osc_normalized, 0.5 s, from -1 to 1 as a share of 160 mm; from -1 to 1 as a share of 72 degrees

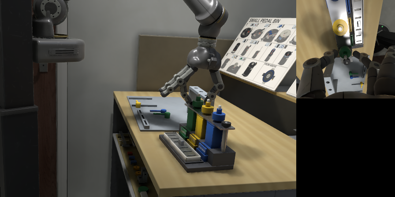R 376 -469 986, -4 3 -100, -80 60 6, 44, tips 0 -35 175, 30 123 159, 0 33 178, -30 122 159. Base. Camera -450 -1146 1234, 64 73 -24, 76 -65 6

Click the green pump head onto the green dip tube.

[0.202, 0.450, 0.102, -0.001, -0.012, 0.239, 0.41, 0.000, 0.000, 0.000, 0.000, 0.011, -0.004, 0.000, 0.000, 0.000, 0.000, 0.017, -0.013, 0.000, 0.000, 0.000]
